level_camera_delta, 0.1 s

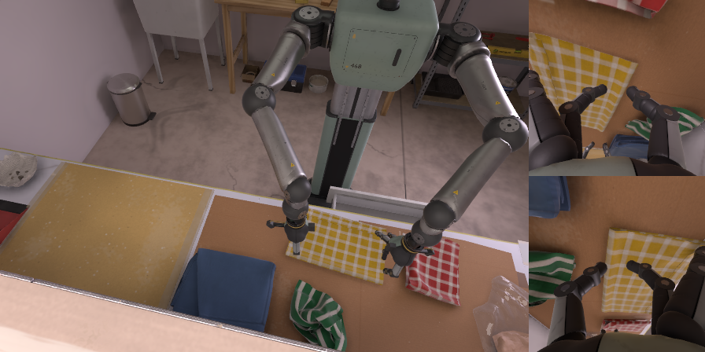R 119 1042 506, 11 99 -1, 9 0 100, 28, tips 0 -24 145, 23 103 129, 0 22 147, -23 103 129. L 407 1036 432, -17 98 3, -9 2 -100, 28, tips 0 24 145, 23 -103 129, 0 -22 147, -23 -102 129. Base. Camera 1979, 0 79 61, 100 -1 0

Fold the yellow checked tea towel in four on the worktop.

R500506490501510498500t500500500i500500501m500500500r500500500 L496509487499509502499t500500500i500500500m500500500r500500500 B500500500
